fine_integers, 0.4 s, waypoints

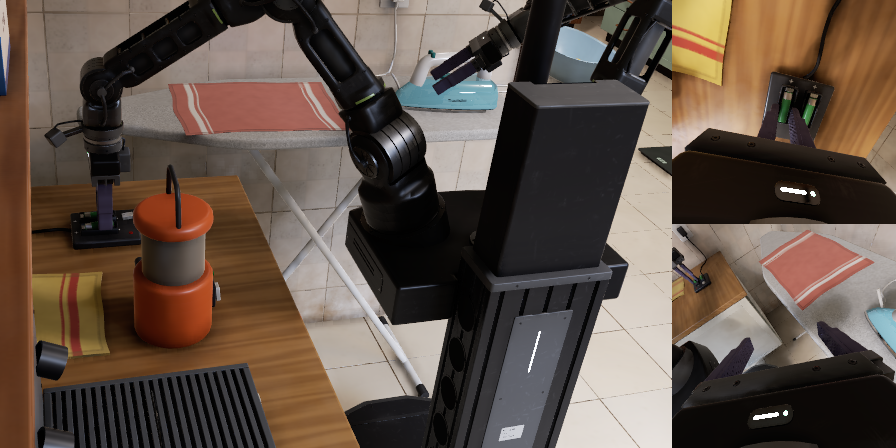R 435 -70 194, 23 72 -66, 92 -37 -9, 110. L 190 672 42, 0 2 -100, 100 0 0, 20. Camera -1152 745 835, 80 -31 -51, -30 -95 10
43500,-6983,19392,-20683,-13302,-8592,11000,18953,67190,4163,-22136,-22143,-225,1966

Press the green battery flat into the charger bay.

43508,-6990,19391,-20675,-13299,-8605,11000,18923,67645,5466,-22124,-22149,-249,1966
